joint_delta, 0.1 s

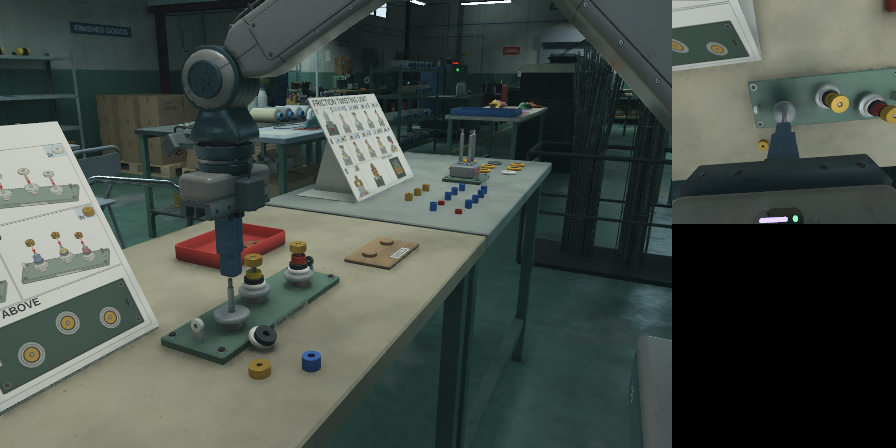R joints 3 37 12 86 -8 58 13, 629 53 97, 0 0 -100, -2 -100 0, 0. Torso joints 493. Base. Camera 232 543 326, 44 -86 -27, -89 -46 0

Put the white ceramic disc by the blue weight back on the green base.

R495435492635485350524538
